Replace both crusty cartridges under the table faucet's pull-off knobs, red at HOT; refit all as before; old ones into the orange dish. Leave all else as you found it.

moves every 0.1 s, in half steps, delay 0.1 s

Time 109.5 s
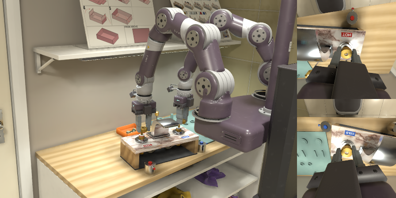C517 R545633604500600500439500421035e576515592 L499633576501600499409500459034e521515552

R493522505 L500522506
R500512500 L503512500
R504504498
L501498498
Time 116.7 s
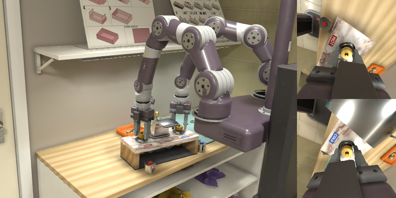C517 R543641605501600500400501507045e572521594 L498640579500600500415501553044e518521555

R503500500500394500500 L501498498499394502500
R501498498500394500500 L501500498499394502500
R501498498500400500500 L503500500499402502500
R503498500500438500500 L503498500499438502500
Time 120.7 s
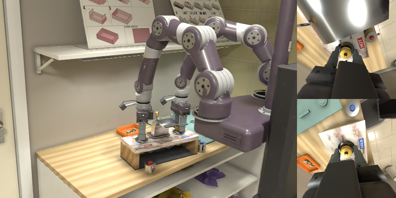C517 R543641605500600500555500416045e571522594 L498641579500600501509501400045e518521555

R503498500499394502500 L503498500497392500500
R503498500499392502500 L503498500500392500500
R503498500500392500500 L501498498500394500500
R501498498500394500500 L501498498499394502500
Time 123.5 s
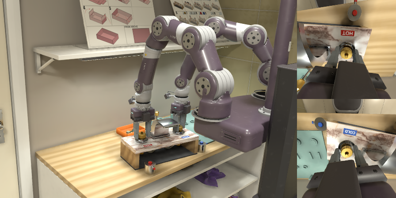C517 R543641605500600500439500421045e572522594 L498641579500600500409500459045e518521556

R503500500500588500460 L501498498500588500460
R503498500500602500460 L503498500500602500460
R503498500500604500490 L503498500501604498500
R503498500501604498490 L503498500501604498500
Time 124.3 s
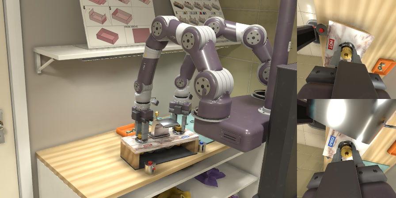C517 R543641605500600500412500548034e571522594 L498641579500600500445500583035e518521556

R504498498500602500500 L504498498501602498500
R504498498500602500500 L505498497501604498500
R504498498500604500500 L505498497501604498500
R504498498500604500500 L505498497501604498500
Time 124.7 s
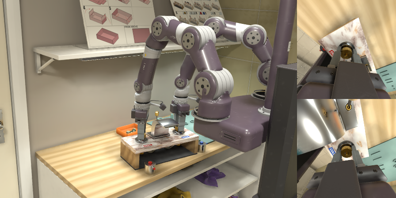C517 R543641605500600500472500596034e571522594 L498641579500600500520500598035e518521556

R504498498500604500500 L505498497501604498500
R504498498498604499500 L505498497501604498500
R504498498498604499500 L505498497501604498500
R504498498500604500500 L504498495500602497500
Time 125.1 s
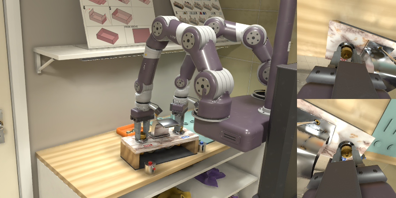C517 R543642606500600500548500588034e571522594 L498641579499600500584501554035e519521556

R504498498500604500500 L504498495500602497500
R504498498500604500500 L504498495500604497500
R504498498500604500500 L504498495500604497500
R503498497500604500500 L504498495500604497500
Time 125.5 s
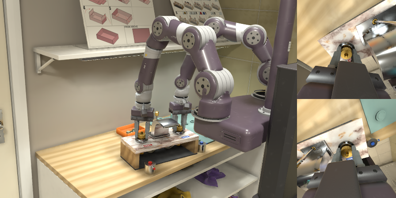C517 R543642606500600500596500527034e571522594 L498641579499600500598501479035e519521556

R503498497500588500510 L502498494500590497510
R503498497499516502500 L502498494498516499500
R503498497500438500500 L503498497498436499500
R503498497500402500500 L503498500500402500500
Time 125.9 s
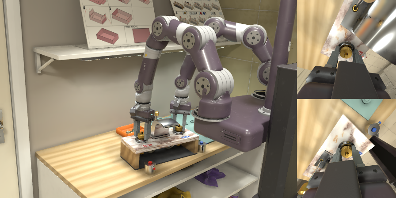C517 R543642606500600500600500494034e571522594 L498641579500600500585500448045e519521555

R503498497500394500500 L501498498500396500500
R501498498500394500500 L501498498500396500500
R503498500500396500500 L503498500499396502500
R502498501500396500500 L503500500499396502500
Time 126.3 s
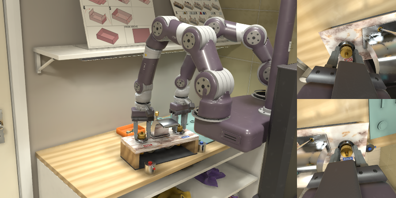C517 R543642605500600500575500567044e571522594 L498641579500600500597500524045e518522555

R503498500500396500500 L503498500500396500500
R501498498500398500500 L501498498500398500500
R501498498500398500500 L501498498500398500500
R503500500500396500500 L503498500500396500500
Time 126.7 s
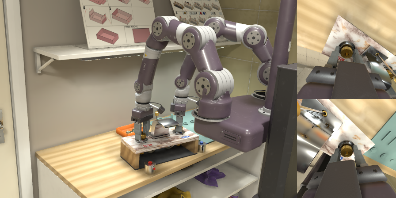C517 R543641605500600500506500600044e571522594 L498641579500600500552500586045e518522555

R503500500500396500500 L503498500499396502500
R503498500500396500500 L503498500499396502500
R501498498500396500500 L503498500500396500500
R501498498500396500500 L501498498500398500500
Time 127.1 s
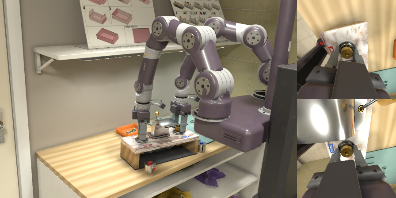C517 R543642605500600500433500574044e571522594 L498641579500600500475500597045e518522556

R503498500500398500500 L501498498499398502500
R503498500500398500500 L501498498499396502500
R503498500502396501500 L503498500500396500500
R501498498500396503500 L503498500500396500500
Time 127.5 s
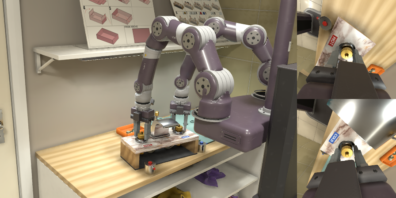C517 R543642605501600500400501504044e571522594 L498641579500600500414500551045e518522556

R501498498500396500500 L503498500499396502500
R503498500500396500500 L501498498499398502500
R503500500500412500483 L500498500499412502482
R503500500500486500500 L502498501500484500500
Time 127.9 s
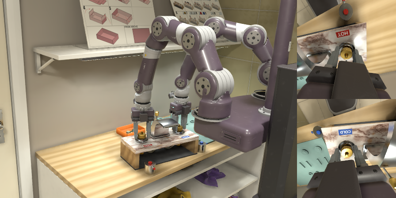C517 R543641605500600500426500433044e571522594 L498641579501600500403501476042e518522556

R501498498500562500500 L503498500502562501500
R503498500500598500500 L503498500502598501500
R503498500500604500500 L503498500501604498500
R503498500500604500500 L503498500501604498490
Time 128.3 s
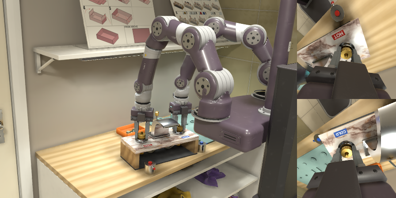C517 R543642605500600500404500471035e571522594 L498641579500600500402500519035e518521556

R503498500500604500490 L503498500501604498500
R503498500500604500500 L506498500501604498500
R503498500500604500500 L506498500501604498500
R504498501500604500500 L506498500501604498500
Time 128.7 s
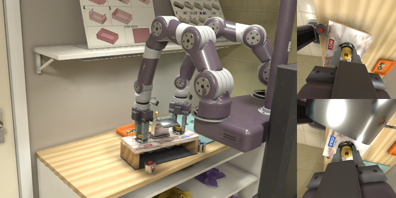C517 R543642605500600500412500548035e571522594 L498641579500600500445500583034e518522556

R504498501500604500500 L507498498500602497500
R506498500500604500500 L507498498498602499500
R506498500500602500500 L505498497500604500500
R506498500500602500500 L505498497501604498500
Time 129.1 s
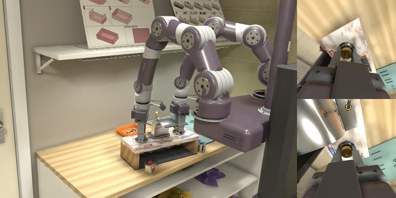C517 R543642605500600500472500596035e571522594 L498641579500600500520500598034e518522556

R506498500500604500500 L505498497501604498500
R504498498500604500500 L507498495501604498500
R504498498500604500500 L507498495501604498500
R505498497500604500500 L505498494498604499500
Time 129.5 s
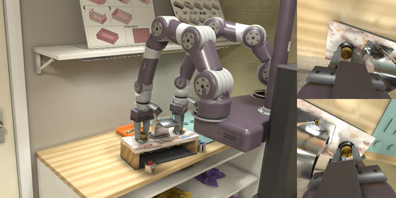C517 R543642606500600500548500588035e571522594 L498641579499600500584500554034e519522556

R505498497500604500500 L505498494498602499500
R505498497500604500500 L504498495500602497500
R505498497500604500500 L504498495500604497500
R504498495500602500500 L502498494500604497500
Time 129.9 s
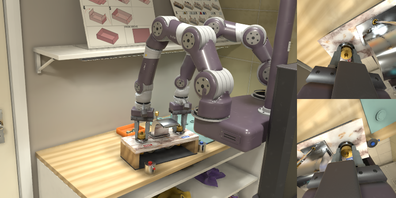C517 R543642606500600500596500527035e571522594 L498641579499600500598501479034e519522556

R503498497500596500500 L502498494501596498500
R503498497500560500500 L502498494500560500500
R503498497500522500500
L501498496498504499500
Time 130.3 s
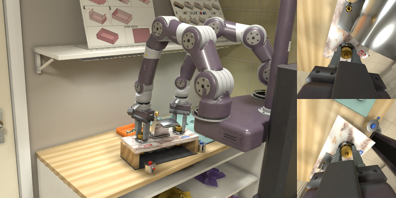C517 R543642606500600500596500473035e571522594 L498641579500600501571501430034e519522556

hold
hold
L501498496500528500500
L501500496500558500500
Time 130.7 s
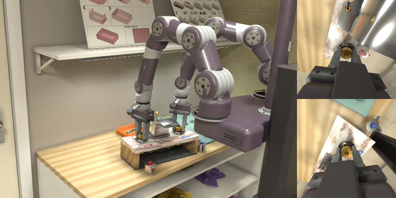C517 R543642606500600500596500473035e571522594 L498641579500600500569500427034e518522556

L503500497500568500500
L503500497500568500500
R501498498500500500500 L501498498500498500500
L503498500500470500500
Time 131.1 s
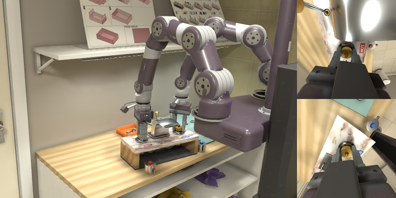C517 R543642606500600500596500472035e571522594 L498641579500600501533501406034e518522555

hold
hold
hold
R501498498500500500512 L501498498500496500513
hold
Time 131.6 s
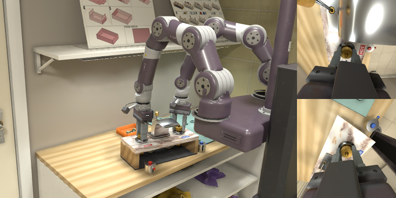C517 R543642606500600500596500472035e571522594 L498641579500600501544501410034e518522556

hold
hold
R503498500 L503498500
R503494500 L503494500
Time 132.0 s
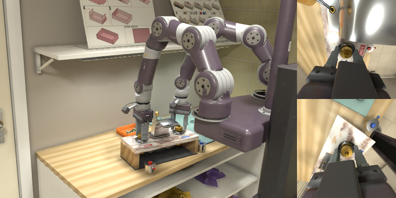C517 R543642605500600500596500472047e571522594 L498641579500600501545501411047e518522555

R503486500 L503486500
R503476500500498500500 L503476500500498500500
R503466500500496500500 L501466498500496500500
R508460499500468500500 L506460487500470500500
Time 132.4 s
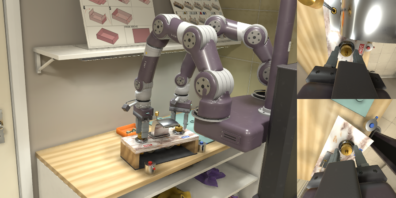C517 R543638606500600500596500473047e572520594 L498638579500600501546501411047e519520555

R518458500500432500500 L513458469500432500519
R537470503500410500500 L523474449500410500500
R553490506500404500519 L531498429497404500500
R563504506500404500500 L532520425497404500500
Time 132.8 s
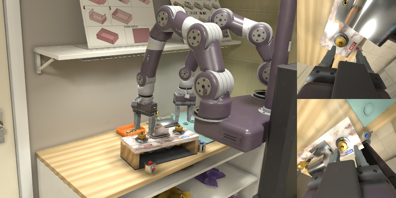C517 R549631606499600500597501525047e578513593 L502631570500600501584501446066e522512549

R563510509500404500500 L527536431498404499500
R559518508501402498500 L524554444498402499500
R556526505501402498500 L518566457497404500500
R551536504501404498500 L512562474499418502500
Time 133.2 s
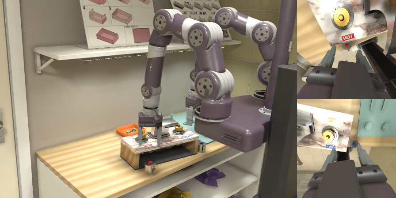C517 R562634608499600500554501584066e583512596 L507642557500600500598500517066e519515546

R549540505500404500500 L508550488499438502500
R540546502500402500500 L505530494500462500500
R529550503500402500500 L503510497
R517546501500418500500
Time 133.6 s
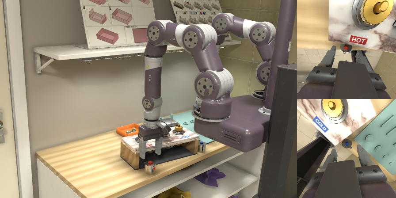C517 R570644609500600499484501599066e582518601 L508651554500600500584500555066e514525549

R508538499502438501500
R503522497502462501500
R501506498500486500500
Re516506490 Le515504489
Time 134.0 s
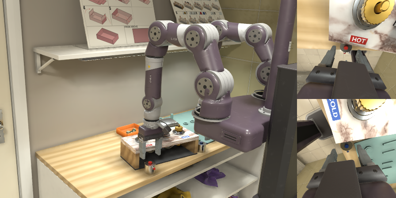C517 R572651608500600500446500584066e579525603 L508651554500600500584500554066e515525547

Re515504492
R503498497
hold
hold
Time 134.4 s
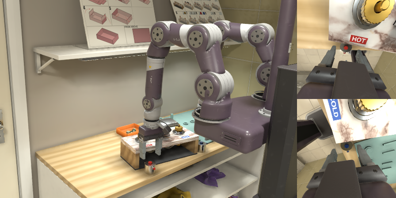C517 R572651608500600500446500584066e581525602 L508651554500600500584500554066e517526545

hold
R503516500 L503516497
R503536500499502502500 L504536495499502502500
R501552498 L503552497
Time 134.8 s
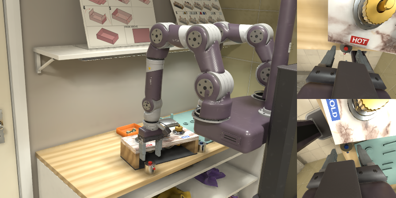C517 R572654609500600500447500585066e580527603 L508654554500600500584500554066e517527546

R501560498 L503560497
R501548498 L503548497
R501530498 L501528498502500501500
R504512498502500501500 L504512498
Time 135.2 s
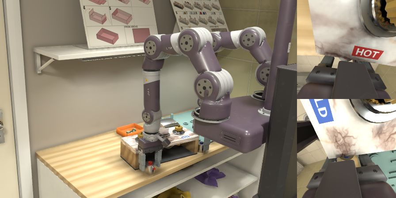C517 R572665609500600499447501585066e575538606 L508665554500600499584500554066e512538550

Re546510471 L505502497e531508473
Re545506472 Le531504473
R501498498500500500460e543506474 L501496498500500500460
R500500500500500500460e543506474 L500498500500500500460
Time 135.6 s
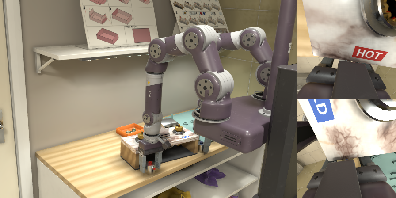C517 R572666608500600500447500585066e575540606 L508666553500600500585500553066e516540547

R500500500500500500460e542506473 L500500500500500500460
R501500498500500500490e542506473 L500500500500500500490
R501500498500500500490 L501500498500500500490
R503500497499500502490 L503500500500500500490
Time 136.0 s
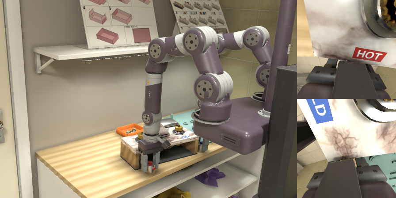C517 R572666609500600500447500585046e578540604 L508666554500600500584500553046e516540546

R500500500
hold
hold
hold
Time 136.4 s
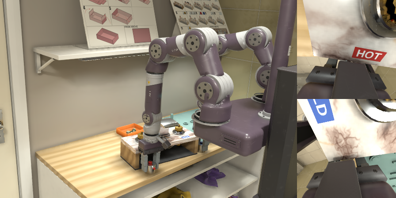C517 R572666609500600500447500585046e580540603 L508666554500600500584500554046e517540546

hold
R501486498 L500488500
R501470498 L500470500
R503444500 L501444498
R503424500 L503424497
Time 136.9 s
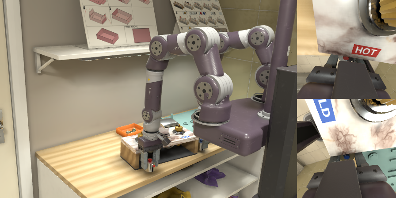C517 R572662609500600499447500585046e582538602 L508662554500600500584500553046e517538545

R501412498 L504414498500502500500
R497410497 L502412501500510500500
R478412495 L498418512500540500500
R455416491 L496430523498572499500
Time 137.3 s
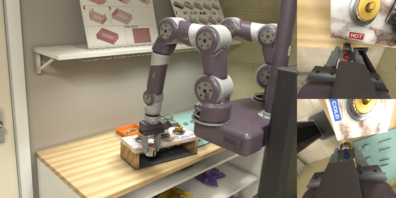C517 R571643608499600500447500585046e589522597 L508643554499600501588500547046e524522540

R432428487 L494442537498588499500
R415444483 L491450550500592500500
R403464481 L489460559501592498500
R401480481 L488470563501590498500
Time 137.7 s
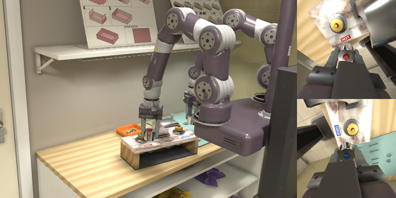C517 R555629605500600500447500585046e590513591 L506631563499600500598501483046e530513539

R415490483 L488482569501590498500
R438496487 L490490567501586498500
R468498491 L493494554503570500500
L498496540502550501500
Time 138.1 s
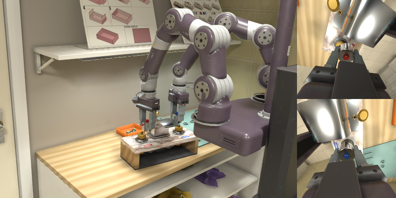C517 R539628603500600499447501585046e581517588 L503627578501600499567499426046e529514545

L500496521502526501500
hold
hold
L501498498500500500500
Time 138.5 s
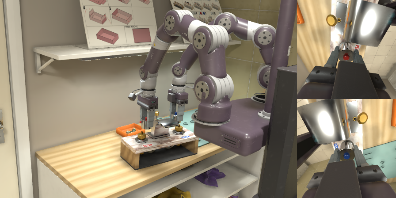C517 R539628602500600499447500585046e580517588 L503627582500600500554500416046e529515548

hold
hold
hold
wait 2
R507502504e493496505 L495502493e488496508
